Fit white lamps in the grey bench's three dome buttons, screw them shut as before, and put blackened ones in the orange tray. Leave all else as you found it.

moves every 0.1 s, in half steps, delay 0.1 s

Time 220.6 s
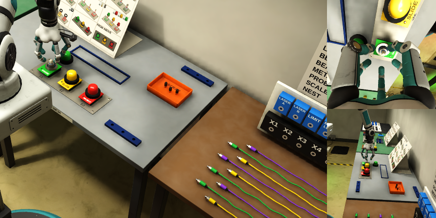C545 R428781591500600500405500469058t500463646i535488647m522530646r478530647l465488646e424631538

R518490524500466500500
R518496526500466500500
R518500526500464500500
R518502524500464500500
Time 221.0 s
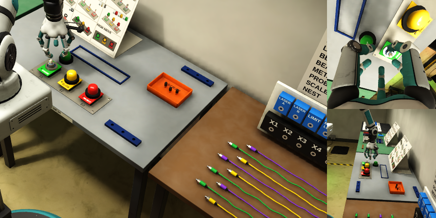C545 R432780597500600499416500445058t500463646i535488647m522530646r478530647l465488646e426634539

R518504522502466500500
R516502520502466500500
R514502518500466500500
R512500518500466500500
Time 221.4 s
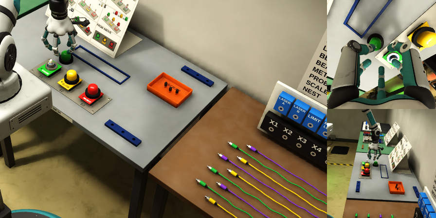C545 R436781602500600500433500425058t500463646i535488647m522530646r478530647l465488646e427637541

R510500514500466500500
R510500512502466500500
R510500512502466500500
R508500510500468500500
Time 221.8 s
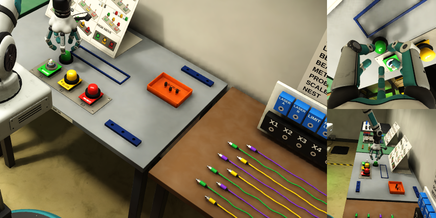C545 R438782606500600500455500411058t500463646i535488647m522530646r478530647l465488646e429640542

R504500504500480500500
hold
hold
R500496496500500500500
hold
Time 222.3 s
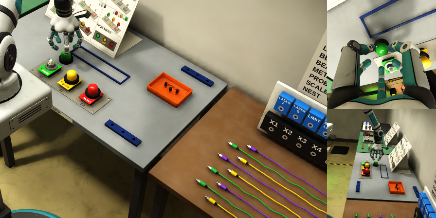C545 R438782606500600500463500407058t500463646i535488647m522530646r478530647l465488646e429640542

hold
hold
R500516496t500503500i497501500m498498500r502497500l503501500
R500532496t500505500i495502500m497496500r503496500l504502500
R502540496r503496500l504502500
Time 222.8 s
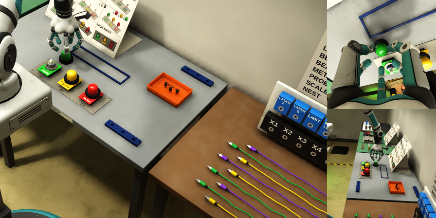C545 R438786606500600499463499407053t500466646i533489647m520528646r480528647l467489646e429643543

R502538498t500505500i495502500m497496500r503496500l504502500
R500532498t500505500i495502500m497496500r503496500l505501500
R500524496t500505500i495502500m497496500r503496500l505501500
R500512496t500505500i495502500m497496500r503496500l505501500
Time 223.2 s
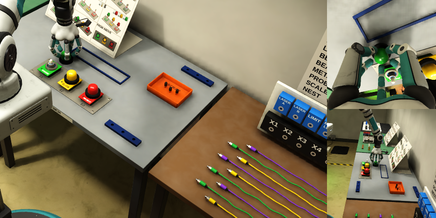C545 R438793606500600499463499407041t500472646i527491647m517524646r483523647l472491647e429649545

R500502496502498500500t500505500i495501500m497496500r503496500l505502500
Rt500505500i495501500m497496500r503496500l505502500
Rt500500499i499500500m497496500r501499500l501500500
Rt500503499i495502498m497496498r503496498l505501498
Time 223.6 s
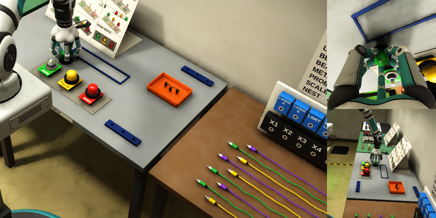C545 R438794606500600500464500407034t500475647i524492647m515520647r485521647l475492647e429649545

R500498498500498500500t500508496i488504494m494491494r507490494l512504494
Rt500513494i482506490m490486491r511485490l518506490
R500494498t500513493i482506490m490486491r511485490l518506490
R500472498
R500444498t500512494m490486491r510485491l517506491
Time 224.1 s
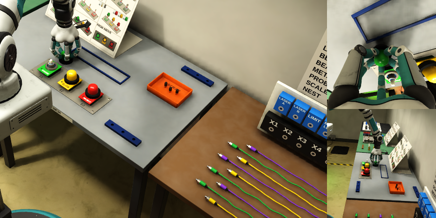C545 R438794606500600500465500406031t500477646i522493646m514519646r486520646l477492646e429649545

R500420496
R496412488500498500500
R480428466500496500500
R462452442498496500500
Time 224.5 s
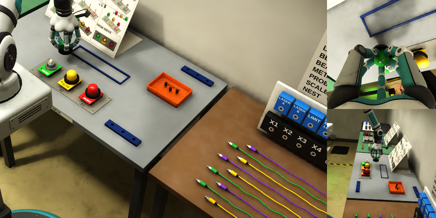C545 R438779606500600500465500406031t500477646i522493646m514519646r486520646l477492646e428637540

R456480430498496500500
R456500432500496500500
R468520448500496500500
R482528470
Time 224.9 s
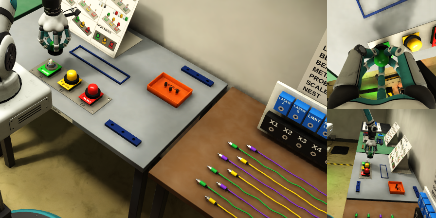C545 R428774591501600500469500405031t500477646i522493646m514519646r486520646l477492646e423626534

R494522486498498502500
hold
R500498496
hold
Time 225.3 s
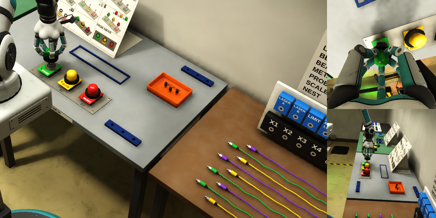C545 R427778589500600499470499405031t500477646i522493646m514519646r486520646l477492646e423628535

hold
hold
R502514500496500500500
R502530502490500500500m490485491r509484491l516507491
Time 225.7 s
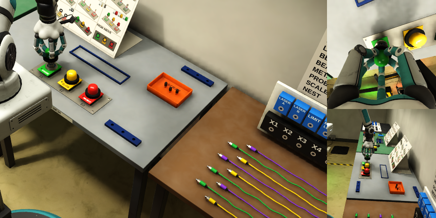C545 R427778588500600499470499405031t500477646i522493646m514519646r486520646l477492646e423629536

R502532502490500500500
R500526500492500502500
R500518496
R500512494
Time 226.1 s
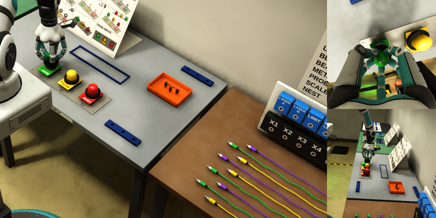C545 R427785589499600492470492405031t500477646i522493646m514519646r486519646l477492646e423636540

R500506496
R500504498
hold
R500500500
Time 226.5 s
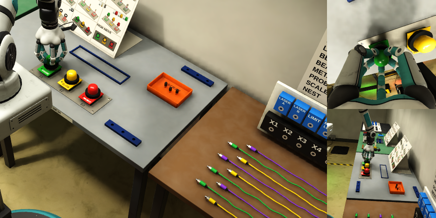C545 R427787589499600492470492405031t500477646i522493646m514519646r486519646l477492646e423637541

R502500502
R502500502
R500500498504500498500
R500500494510500498500
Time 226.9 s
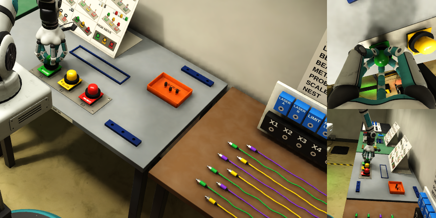C545 R427787589499600492470492405031t500477646i522493646m514519646r486520646l477492646e423637541

R500500492512500500500
R500500492510500500500
R500502494
hold
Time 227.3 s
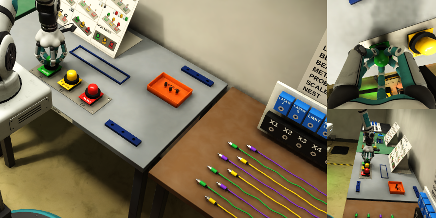C545 R427788589500600499470499405031t500477646i522493646m514519646r486520646l477492646e423636540

R500500496
Ri483507490m491485491r509484491
hold
R500498498
hold
Rt500509496i487505493m493488493r507488493l513505494
Rt500503499i495502498m497496498r502496498l504502498
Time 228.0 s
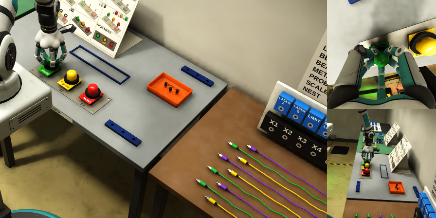C545 R427789588500600499470499405032t500477646i522493646m514520646r486520646l477492646e423636540

Rt500499500i501500500m500501500r499500500l499500500
hold
R500498498500502500500t500499500m501500500r500500499
Ri501500500m501500500r500501500l500500499
Rt500497500i503499500m502502500r499502500l498499500
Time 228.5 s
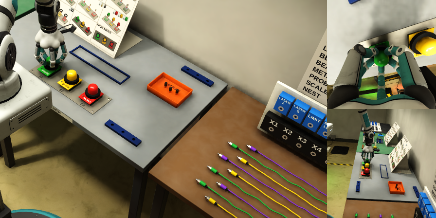C545 R427788589500600499469499405035t500475646i524492647m515521646r484521646l475492646e423636540

R500498496t500493500i508497500m504506500r496506500l493498500
R500498496502502500500t500490500i510497500m506508500r494508500l490497500
Rt500489500i511496500m507509500r493509500l489497500
Rt500492500
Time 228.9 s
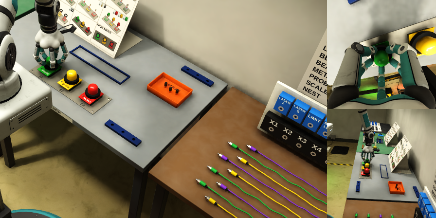C545 R427789588500600500468500405051t500466646i532490647m520527646r480528646l468489646e423636540

hold
R500500498
R500504498
R500510498500498500500
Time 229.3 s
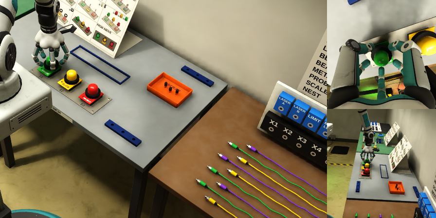C545 R427789588500600500468500405063t500460646i538487647m523532646r477532646l462488646e423636540

R500512498
R500508496500498500500
R500504496500498500500
hold
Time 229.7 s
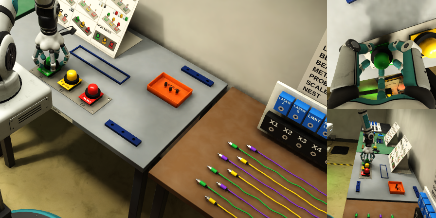C545 R427791588500600500470500405064t500460646i538487647m524532647r476532646l462488646e423638541

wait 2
Rt500503500i497501500m498497500r502497500l503501500
Rt500504500i495502500m497496500r503496500l504501500
Rt500504500l504501500
R500498496500508500500t500504500i495502500m497496500r503496500l504501500
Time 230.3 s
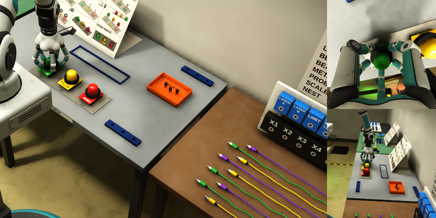C545 R427791588500600500470500405059t500463646i536488647m522530647r478530646l464489646e423638541

R500498496500546500500t500504500i495502500m499499500r503496500l504501500
R500498498500584500500t500499500i500501500r503496500l499500500
R500498498500602500500t500503499i495502498m497496498r502497498l504501499
R500498496500604500500t500505498i493503497m495494497r503495497l506502498
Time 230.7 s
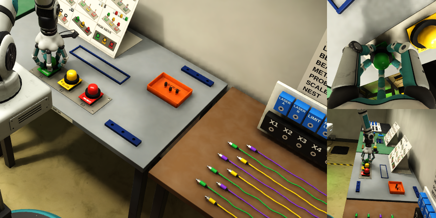C545 R427791588500600500433499426054t500464647i534489647m521529647r480528647l466489647e423638541

R500498498500606500500
R500498498500606500500m496495498l506501498
R500498498500606500500m497495499
R500498498500604500500
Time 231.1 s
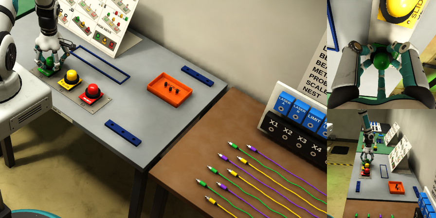C545 R427792588500600500401500486052t500465646i533489647m520528646r480527646l467490646e424638541

R500498496500604500500
R500498496500606500500
R500498496500606500500
R500498496500606500500
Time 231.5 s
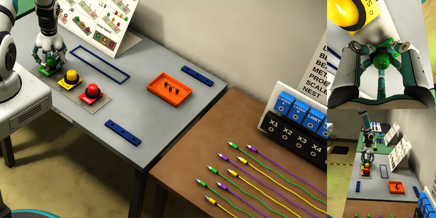C545 R427792588500600500427500568052t500465646i532489646m520528647r480527646l467490646e423638541

R500498496500606500500
R500498496500604500500
R500498496500604500500
R500498496500606500500
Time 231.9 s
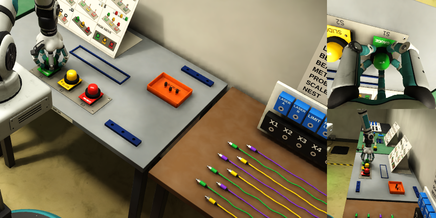C545 R427792588500600500497500600053t500466646i532489646m520528647r480528646l467490646e423638541

R500498496500606500500
R500498498500606500500
R500498498500606500500
R500498496500606500500
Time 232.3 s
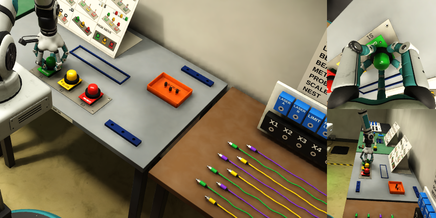C545 R427792588500600500569500572053t500466646i533489646m520528647r480528646l467490646e423638542

R500498496500604500500
R500498496500604500500
R500498496502606500500
R500498498502606500500
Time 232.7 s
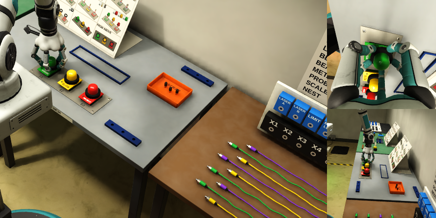C545 R427792588500600500600500501053t500466646i533489646m520528647r480528646l467490646e423638542

R500498498500606500500
R500498498500606500500
R500498498500604500500
R500498496500604500500
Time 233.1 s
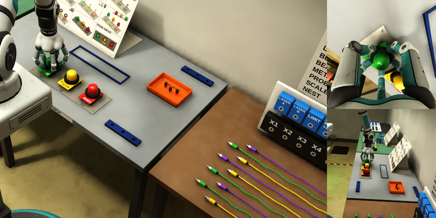C545 R427792588500600500571500429052t500466646i533489646m520528647r480528646l467490646e423638542

R500498496500606500500
R500498498500578500500
R500498498500536500500
hold
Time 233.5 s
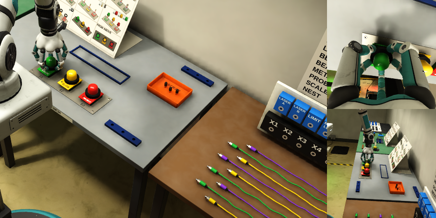C545 R427792588500600499517499402052t500466646i533489646m520528647r480528646l467490646e423639542

Rm496494498l506500498
Rt500503499i494503498m497495498r503496499
Rt500502499i497501499m498497499r501498499l503500499
R500498498502498500500t500500499i500499500m500500501r500500499l500501500
Rt500499500i501500500m500501500r500501500l499500500
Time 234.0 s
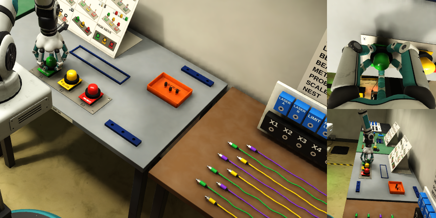C545 R427792588500600499514499401053t500465646i533489647m520528647r480528646l466489646e423639542

R500496498500498500500i501500500m501501500r500501500
R500498498500472500500t500499500i501500500r499501500l499499500
R500498496500430500500t500498500i501499500m501501500r499501500l498499500
R500498496500404500500t500497500i503499500m502502499r498502500l497499500
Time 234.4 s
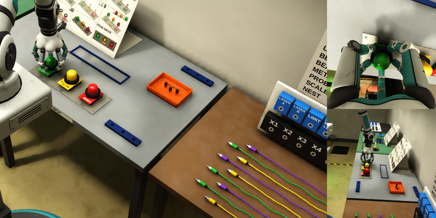C545 R427792588500600500538500408057t500463646i535489647m522530647r479529646l465489646e423638542

R500498498500396500500
R500498498500394500500i502499500m502502500
R500498496500394500500r499501500
R502498496500394500500t500499500i501500500
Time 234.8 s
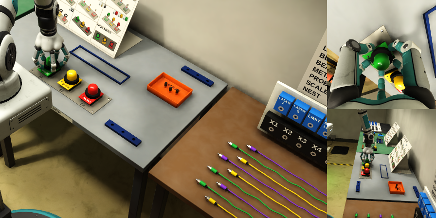C545 R427792588501600500588499453062t500461646i537488647m523532647r477531646l463488646e423638542

R502498498500396500500
R500498498500396502500r500501500
R500498498500394502500
R500498496500394500500
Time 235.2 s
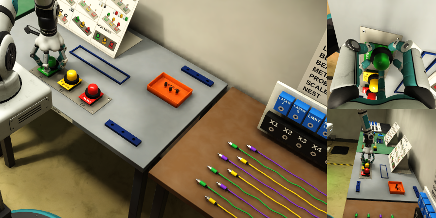C545 R427792588500600500592500540063t500460646i538488647m524532647r477532646l463488646e423638542

R500496496500396500500l499499500
R500496498500396500500
R500498498500396500500
R500500498500394500500
